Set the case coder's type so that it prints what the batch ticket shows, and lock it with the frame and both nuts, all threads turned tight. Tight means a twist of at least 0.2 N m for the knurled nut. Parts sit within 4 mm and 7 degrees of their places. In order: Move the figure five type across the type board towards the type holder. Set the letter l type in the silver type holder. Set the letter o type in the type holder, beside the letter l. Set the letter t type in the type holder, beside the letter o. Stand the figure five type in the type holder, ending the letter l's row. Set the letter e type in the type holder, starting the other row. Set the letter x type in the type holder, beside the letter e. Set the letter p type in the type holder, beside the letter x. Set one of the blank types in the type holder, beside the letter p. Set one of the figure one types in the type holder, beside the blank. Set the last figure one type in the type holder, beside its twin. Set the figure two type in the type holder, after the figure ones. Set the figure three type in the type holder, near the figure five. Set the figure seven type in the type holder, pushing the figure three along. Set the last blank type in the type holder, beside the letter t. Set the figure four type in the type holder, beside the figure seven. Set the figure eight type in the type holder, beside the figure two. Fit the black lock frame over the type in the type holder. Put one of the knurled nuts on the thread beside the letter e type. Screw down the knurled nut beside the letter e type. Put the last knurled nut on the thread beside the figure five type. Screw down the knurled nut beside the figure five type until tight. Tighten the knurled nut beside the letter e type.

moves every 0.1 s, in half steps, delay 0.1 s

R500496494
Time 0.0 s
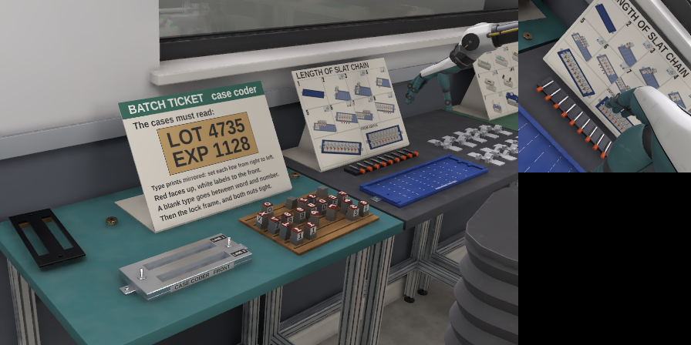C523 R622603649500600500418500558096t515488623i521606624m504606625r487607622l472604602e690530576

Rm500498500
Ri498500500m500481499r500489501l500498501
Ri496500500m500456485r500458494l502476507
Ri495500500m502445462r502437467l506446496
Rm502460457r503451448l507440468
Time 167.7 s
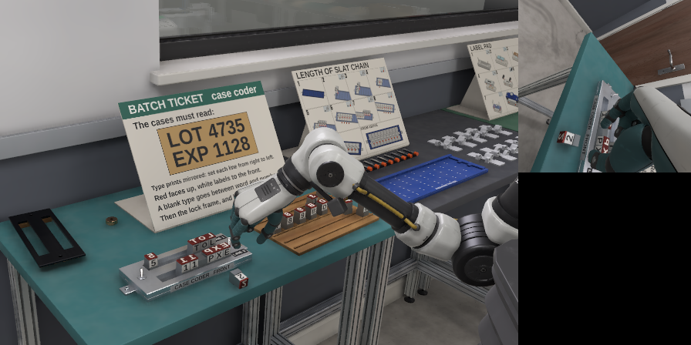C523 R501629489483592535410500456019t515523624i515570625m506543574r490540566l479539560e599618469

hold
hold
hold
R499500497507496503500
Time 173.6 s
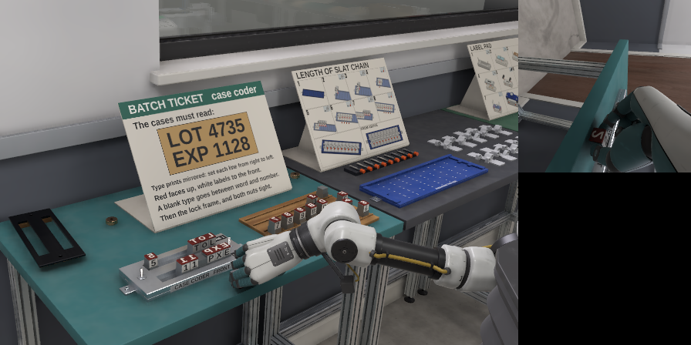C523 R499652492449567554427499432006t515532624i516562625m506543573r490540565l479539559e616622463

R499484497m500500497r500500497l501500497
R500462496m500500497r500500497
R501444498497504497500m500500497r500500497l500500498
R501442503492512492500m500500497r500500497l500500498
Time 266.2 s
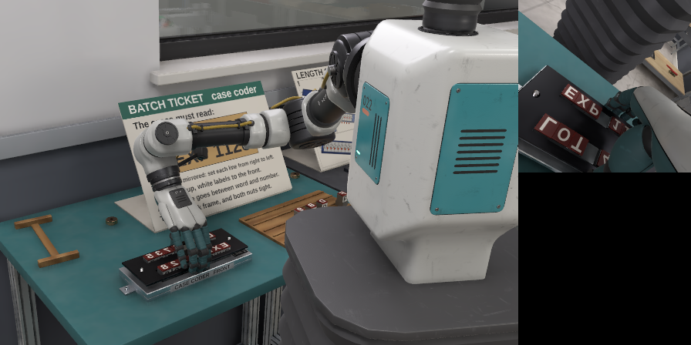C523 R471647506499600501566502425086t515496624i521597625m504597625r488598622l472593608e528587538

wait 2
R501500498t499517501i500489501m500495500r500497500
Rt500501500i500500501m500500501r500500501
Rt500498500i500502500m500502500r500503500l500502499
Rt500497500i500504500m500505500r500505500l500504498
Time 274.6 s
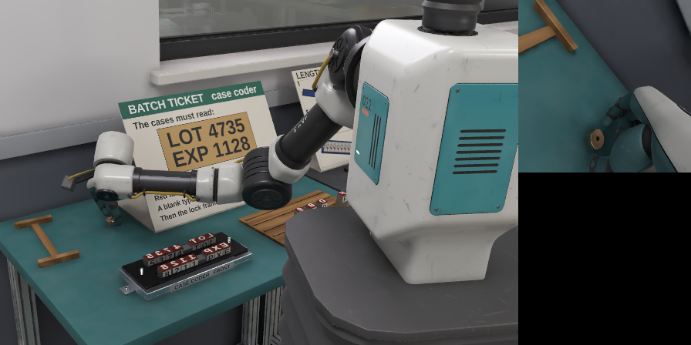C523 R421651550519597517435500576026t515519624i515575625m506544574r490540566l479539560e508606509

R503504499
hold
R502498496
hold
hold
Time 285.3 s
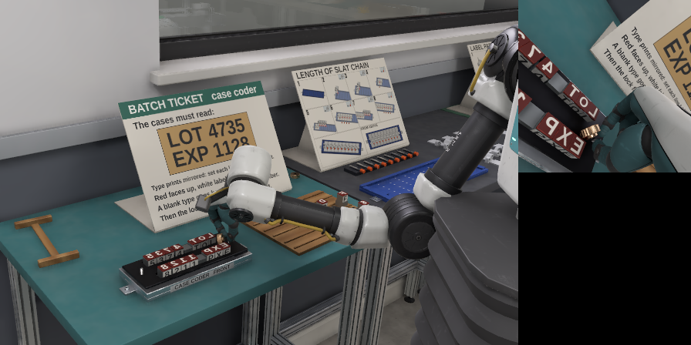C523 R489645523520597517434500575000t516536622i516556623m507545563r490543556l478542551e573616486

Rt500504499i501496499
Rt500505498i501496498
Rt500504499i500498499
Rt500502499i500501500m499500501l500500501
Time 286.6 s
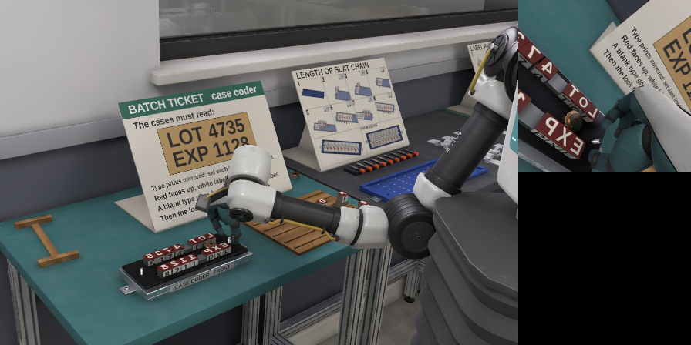C523 R489645523519597517434500575019t515523624i515570626m506543574r490541564l479539560e574616487

R507492499479500524500
R508492501475500529500
R506494502479500524500
R504496500488500514500
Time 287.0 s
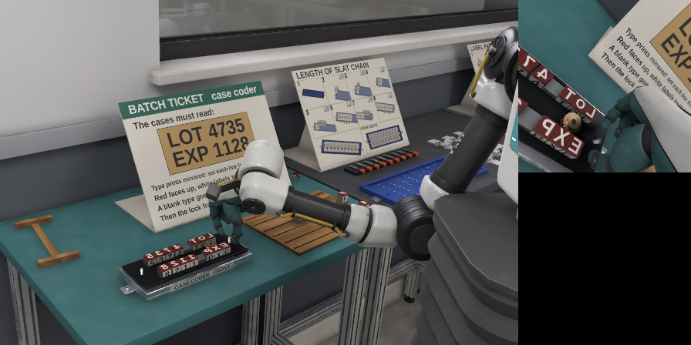C523 R490644523504600504434500575019t515523624i515570626m506544574r490541565l479539560e581619492

hold
hold
hold
hold
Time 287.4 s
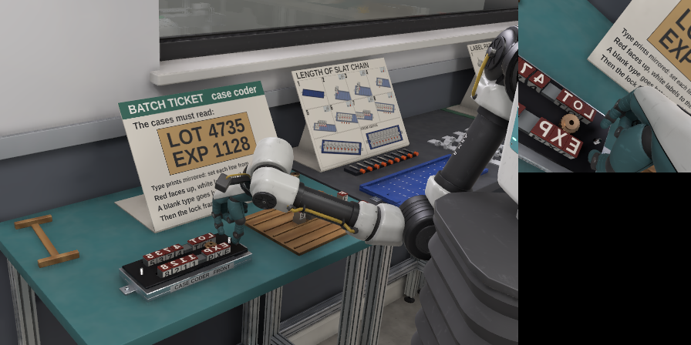C523 R490644523500600500434500575019t515523624i515570626m506544574r490541565l479539560e582619492

R506498476
R511498459
R529500477
R537498520
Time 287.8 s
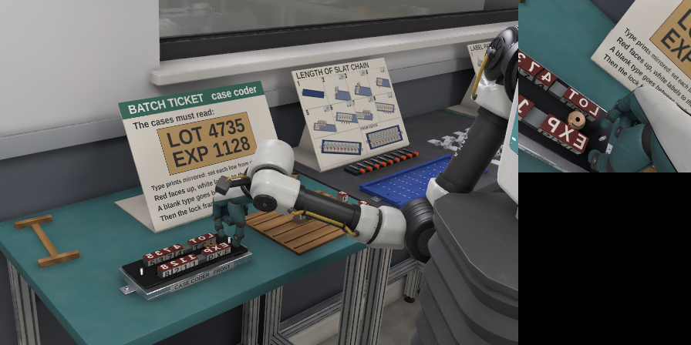C523 R491644518500600500434500575019t515523624i515570626m506544574r490541565l479539560e584620488

R510498558
R470500568
R441496532
R445496481
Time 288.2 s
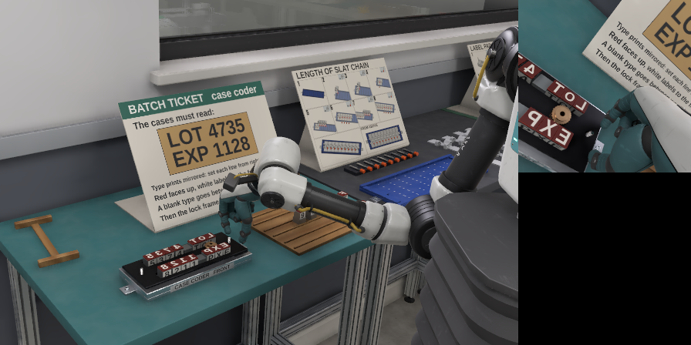C523 R490645528500600500434500575019t515523624i515570626m506544574r490541565l479539560e581619498

R488496436
R532496422t508502501
R560500460
R555498514t502501500
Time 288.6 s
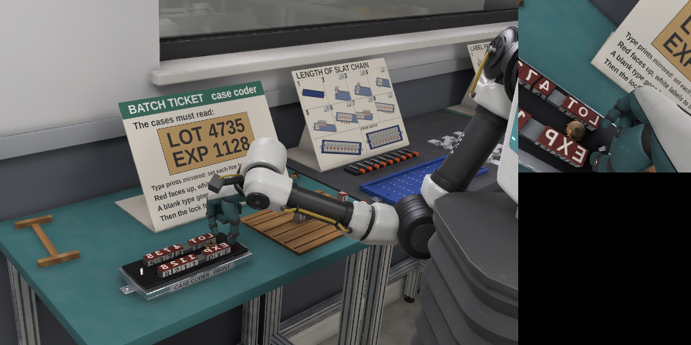C523 R490645518500600500434500575019t515523625i515570626m506544574r490541565l479539560e583620488

R512498559
R471502570t499500500
R441496532
R446494480
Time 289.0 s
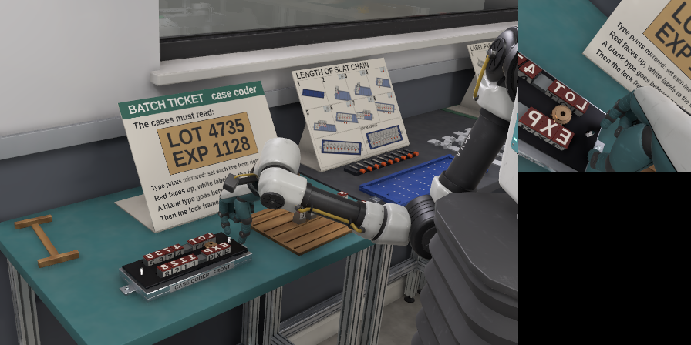C523 R490645529500600500434500575019t515524625i515570626m506544574r490541565l479539560e581619498

R488494434
R532494424t508501500
R558498459t511502500
R555498514t503501500
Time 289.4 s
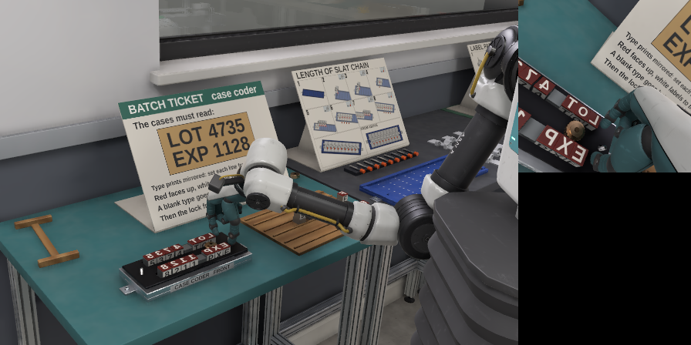C523 R490645518500600500434500575019t514523624i515570626m506544574r490541565l479539560e583620488

R512498559t499500500
R471502570
R441496532t499500500
R446496478
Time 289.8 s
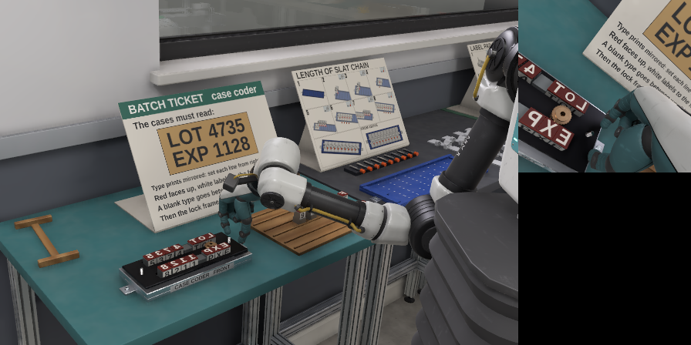C523 R490645529500600500434500575019t515524624i515570626m506544574r490541565l479539560e581619498

R488496434
R530496422t508500501
R557498457t513501501
R555498514t503500500
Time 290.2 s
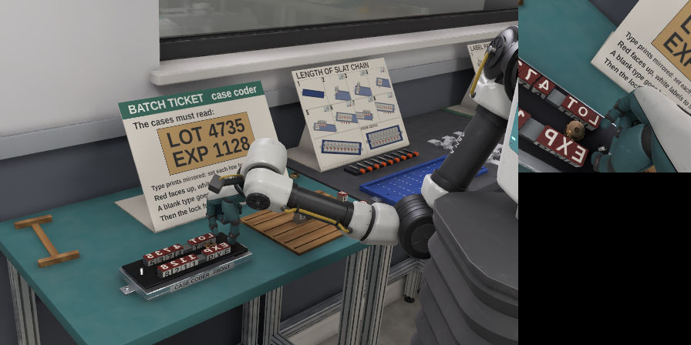C523 R490645518500600500434500575019t515523625i515570626m506544574r490541565l479539560e583620488

R514498560t499500500
R471502570
R440496534t499500500
R445494481
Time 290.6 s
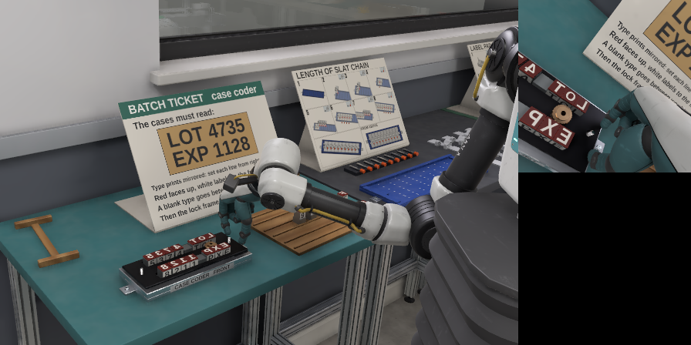C523 R490645528500600500434500575019t515523625i515570626m506544574r490541565l479539560e581619498

R488494434
R530494422
R557498457t511503501
R557498513t503501500
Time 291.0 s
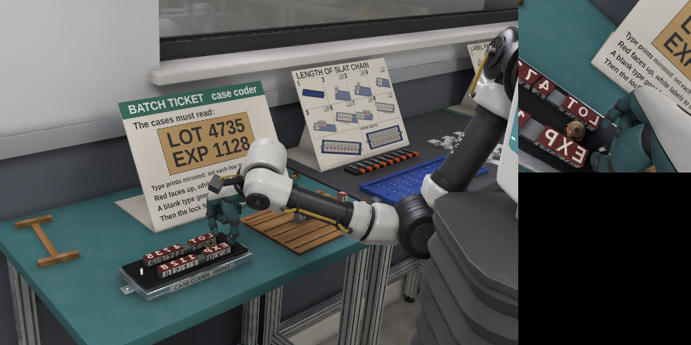C523 R489645518500600500434500575020t514523625i515570626m506544574r490541565l479539560e583620488

R514498560t500501500
R471500570t499500500
R440496534
R446496480
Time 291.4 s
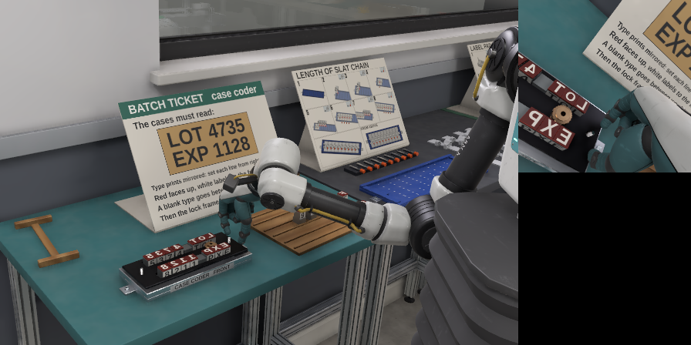C523 R490645528500600500434500575019t515524625i515570626m506544574r490541565l479539560e581619498

R488496434
R530496422
R558496459t511503500
R557498509t502501500
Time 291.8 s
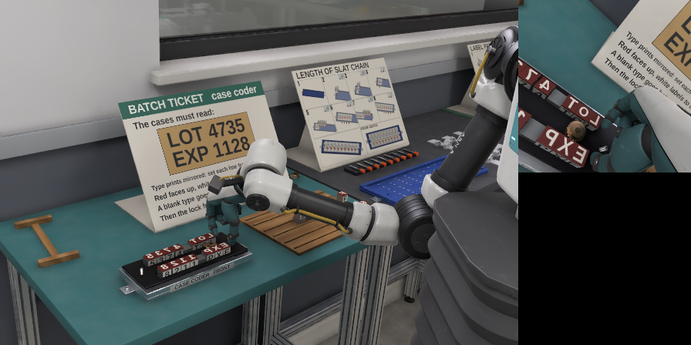C523 R489645518500600500434500575019t514523625i515570626m506544574r490541565l479539560e583620488

R514498534
R476500527
R466496510
hold
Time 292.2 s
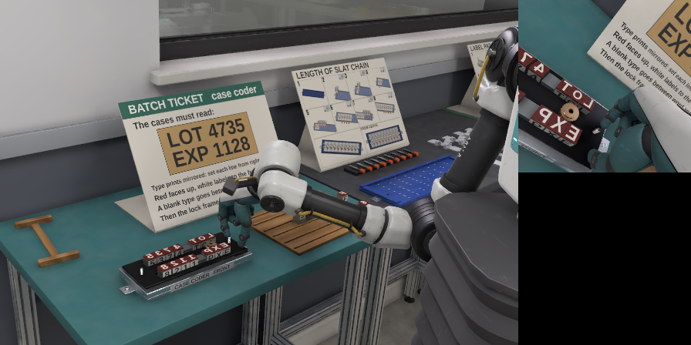C523 R491645523500600500434500575019t516524625i515570626m506544574r490541565l479539560e582620493

R498496495
hold
hold
R506494476
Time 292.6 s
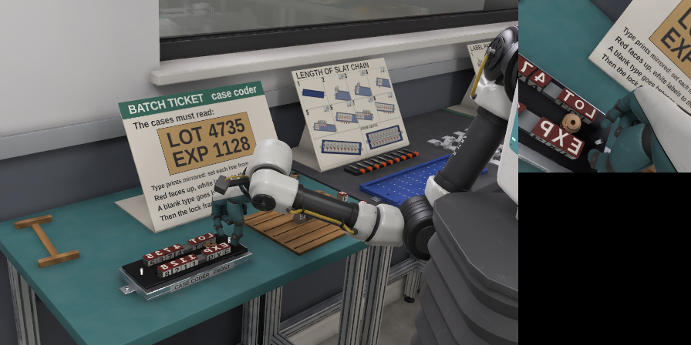C523 R490645523500600500434500575019t516524625i515570626m506544574r490541565l479539560e582619493

R511492459
R529494477
R540496519
R511498557
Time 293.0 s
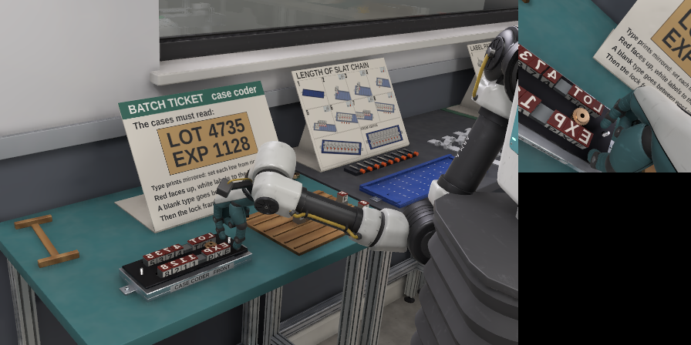C523 R493644519500600500434499575019t516524625i515571626m506544574r490541565l479539560e586621490

R470498568
R439494531
R445496481
R488498436
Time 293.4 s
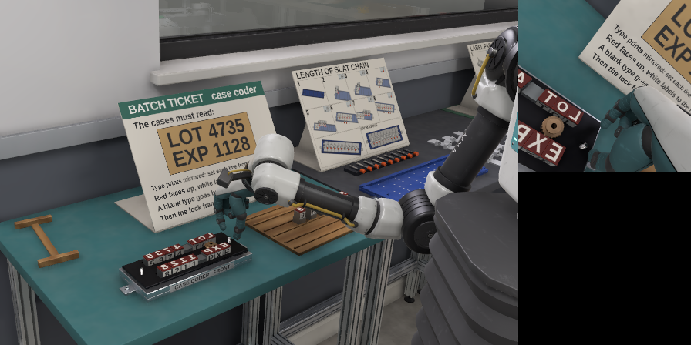C523 R487645528500600500434500575019t513523625i515570626m506544574r490541565l479539560e579618496

R532496424499500502500t507501500
R560502460t508502500
R555498514t502501500
R515498558t499500500
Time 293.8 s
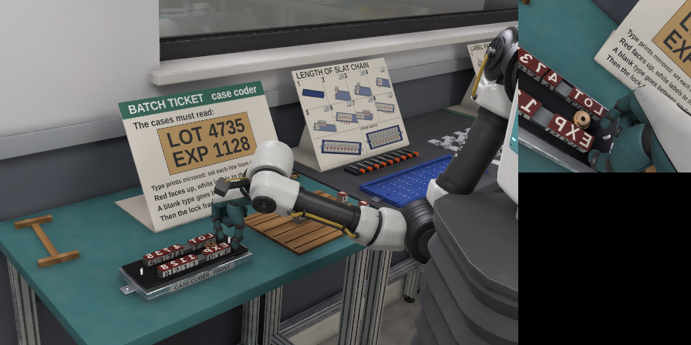C523 R492644519500600500434500575019t516524624i515571626m506544574r490541565l479539560e585621490

R472500568t499500500
R439496531
R443496481
R488496434
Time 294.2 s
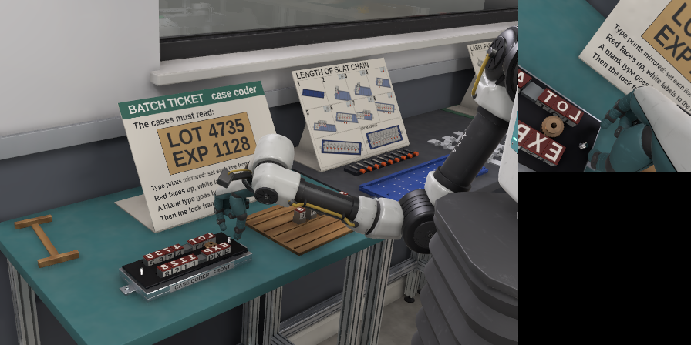C523 R487645529500600500434500576019t513523624i515570626m506544574r490541565l479539560e579618496

R532496422
R562504456t511498502
R556498512t503499500
R514496560t500499500
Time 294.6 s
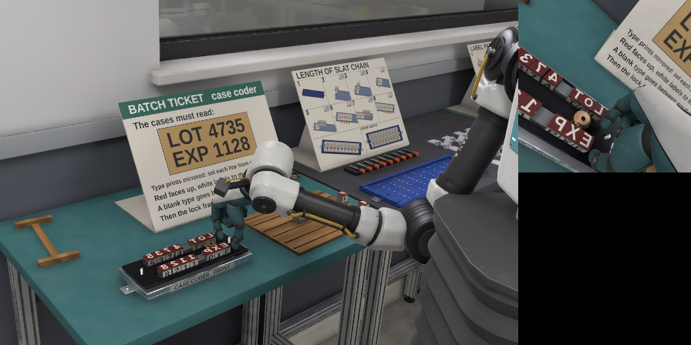C523 R493644518500600500434500575019t516524625i515571626m506544574r490541565l479539560e586621490

R469500569t498500500
R440496534t499500500
R444496479
R488496434
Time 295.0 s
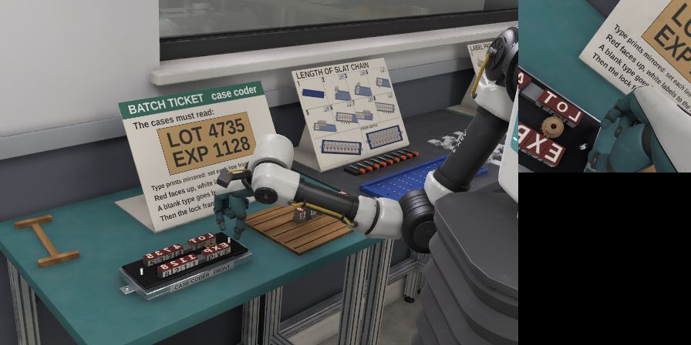C523 R487645529500600500434500576020t513523624i515570626m506544574r490541565l479539560e579618496

R532494422
R562502456t511500501
R557498513t502501500
R514498560
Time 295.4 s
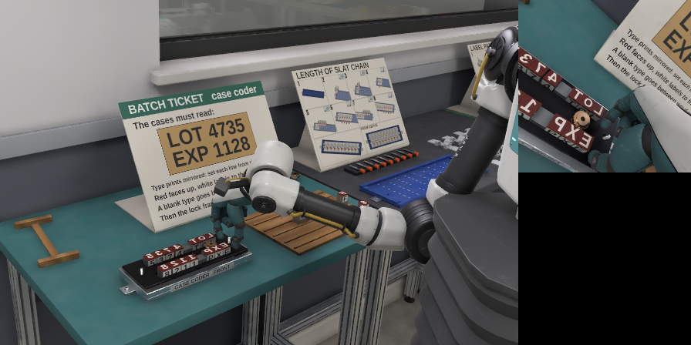C523 R493644518500600500434500575020t516523625i515571626m506544574r490541565l479539560e586621490

R471502570
R439496531
R444494479
R488494434
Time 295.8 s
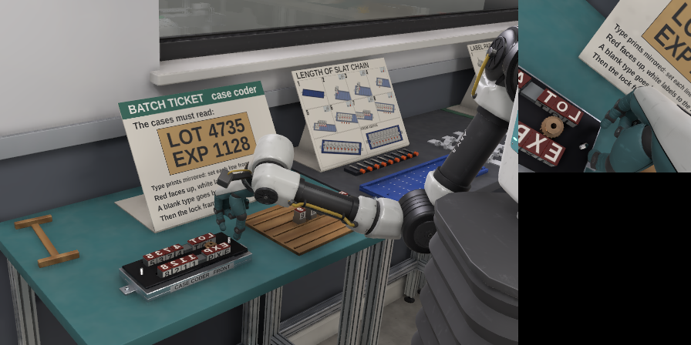C523 R487645529500600500434500576019t513523624i515570626m506544574r490541565l479539560e579618496

R532494422
R562504456t510498501
R557498513t502499500
R514498560
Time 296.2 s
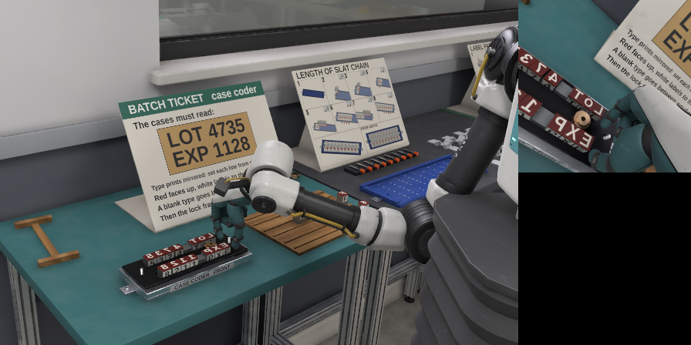C523 R492644518500600500434500575019t516524624i515571626m506544574r490541565l479539560e586621490

R469502569t499500500
R439496533
R446496480
R488496434
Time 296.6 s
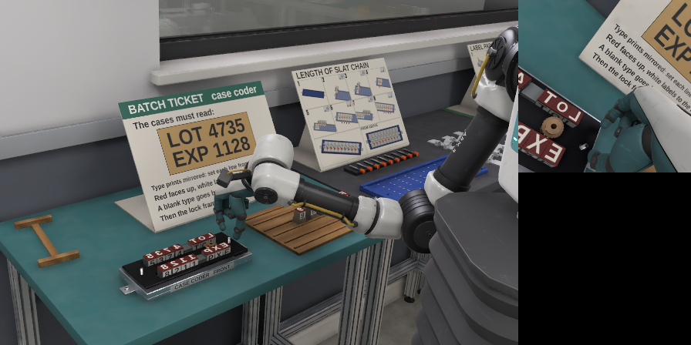C523 R487645529500600500434500576020t513523624i515570626m506544574r490541565l479539560e579618496

R532496422
R561502458t509500501
R557498513t502500500
R515498558
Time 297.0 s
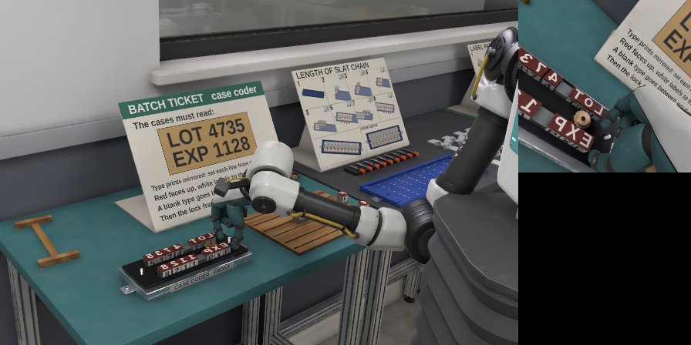C523 R492644519500600500434500575019t516523624i515571626m506544574r490541565l479539560e586621490

R474502567t499500500
R461496525
R481494473
R500494454
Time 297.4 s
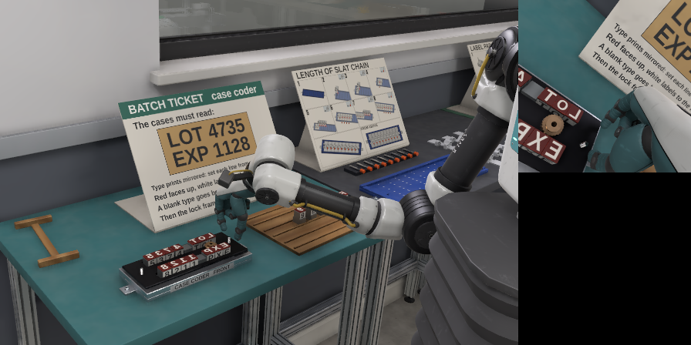C523 R490645528500600499434500575019t515523624i515570626m506544574r490541565l479539560e582619495

R504494474
hold
hold
hold
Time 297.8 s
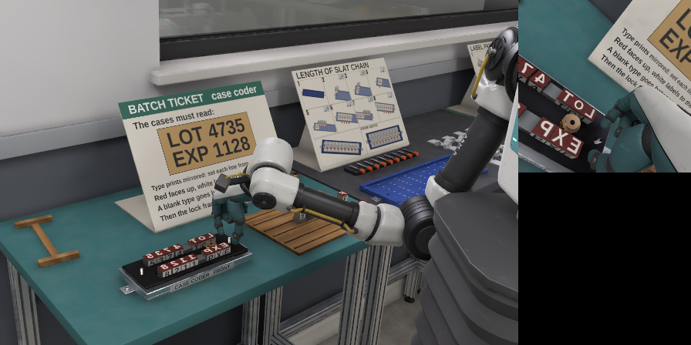C523 R490644523500600500434500575019t515523624i515570626m506544574r490541565l479539560e582619493

hold
hold
R500498496
R500498496
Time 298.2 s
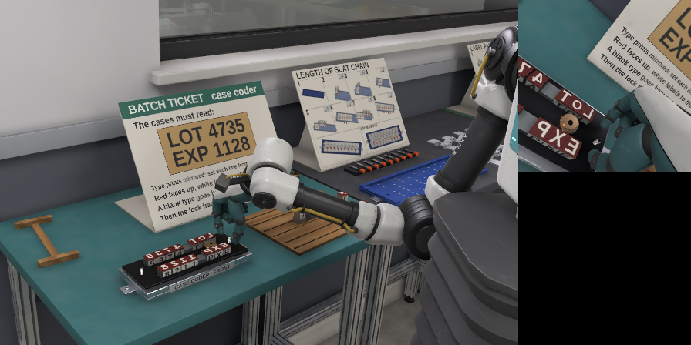C523 R490645523500600500434500575019t515523624i515570626m506544574r490541565l479539560e582619493

hold
hold
hold
R504496476
R511494457
